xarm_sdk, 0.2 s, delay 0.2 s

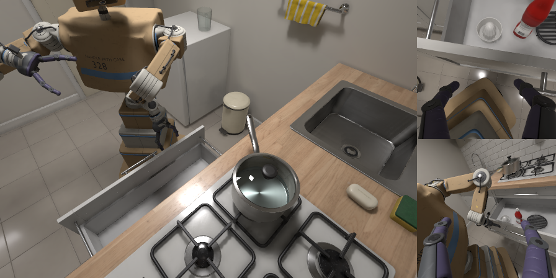R 280 -102 647, 4 94 -35, 90 -19 -40, 126, tips 0 -74 146, 0 74 147. L 240 222 229, 21 31 -93, 84 -55 0, 102, tips 0 59 146, 0 -59 147. Camera 913 454 1065, -64 -2 -77, -4 100 1
right.set_servo_cartesian([280.1, -102.3, 647.3, -130.9, -57.7, 34.0])
right.set_gripper_position(850)
right.move_thumb(0.0, -74.4, 146.1)
right.move_index(0.0, 73.6, 146.7)
left.set_servo_cartesian([240.4, 222.4, 229.2, 179.8, -21.9, 56.9])
left.set_gripper_position(689)
left.move_thumb(0.0, 59.5, 146.0)
left.move_index(0.0, -59.3, 146.8)

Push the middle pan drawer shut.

right.set_servo_cartesian([279.8, -102.5, 647.4, -131.1, -57.7, 34.1])
left.set_servo_cartesian([268.3, 249.8, 229.5, 179.4, -24.7, 55.7])
left.set_gripper_position(691)
left.move_index(0.0, -59.4, 146.9)
